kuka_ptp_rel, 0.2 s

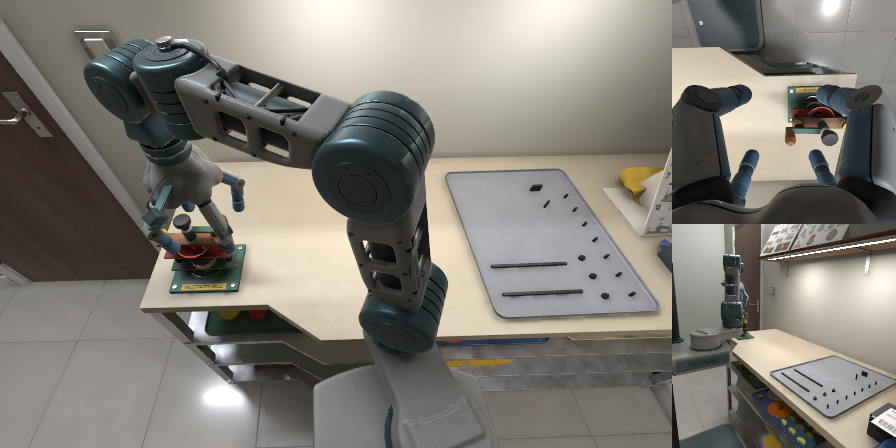R joints -16 -48 8 86 0 86 21, 380 370 288, 0 1 -100, 74 68 1, 110, tips 0 -64 157, 64 0 157, 0 64 158, -64 0 158. Torso joints 588. Base. Head -3 52. Camera 15 159 733, 62 -3 -78, -5 -100 0

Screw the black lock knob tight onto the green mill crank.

PTP_REL {A1 -0.18, A2 -0.57, A3 -0.08, A4 0.06, A5 2.80, A6 0.29, A7 -3.02}
GRIP(110.1)
